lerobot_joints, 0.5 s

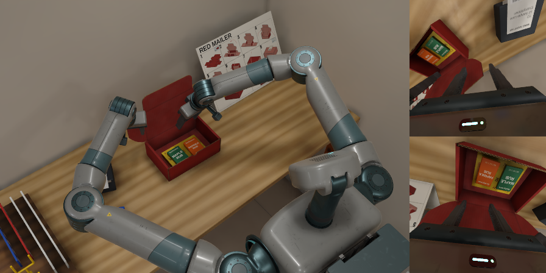R joints 109 17 -114 90 -95 61 -112, 743 -39 132, 41 5 -91, -13 99 0, 68. L joints 99 37 -91 88 86 -72 25, 767 184 188, 37 -19 -91, 45 89 0, 68. Torso joints 624. Base. Camera -232 549 1413, 52 -36 -77, -57 -82 0
{"right_j1.pos": 108.7, "right_j2.pos": 17.1, "right_j3.pos": -114.2, "right_j4.pos": 89.8, "right_j5.pos": -95.2, "right_j6.pos": 61.1, "right_j7.pos": -112.3, "right_grip.pos": 53, "left_j1.pos": 98.9, "left_j2.pos": 36.9, "left_j3.pos": -91.0, "left_j4.pos": 87.5, "left_j5.pos": 86.4, "left_j6.pos": -71.8, "left_j7.pos": 25.0, "left_grip.pos": 53, "t1.pos": 624.3, "forward.pos": 0.0, "left.pos": 0.0, "turn_left.pos": 0.0}

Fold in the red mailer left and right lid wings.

{"right_j1.pos": 109.3, "right_j2.pos": 33.2, "right_j3.pos": -109.2, "right_j4.pos": 85.6, "right_j5.pos": -82.3, "right_j6.pos": 59.5, "right_j7.pos": -158.2, "right_grip.pos": 53, "left_j1.pos": 98.8, "left_j2.pos": 37.1, "left_j3.pos": -91.0, "left_j4.pos": 87.7, "left_j5.pos": 86.0, "left_j6.pos": -71.4, "left_j7.pos": 25.2, "left_grip.pos": 53, "t1.pos": 624.3, "forward.pos": -0.1, "left.pos": 0.0, "turn_left.pos": 0.0}
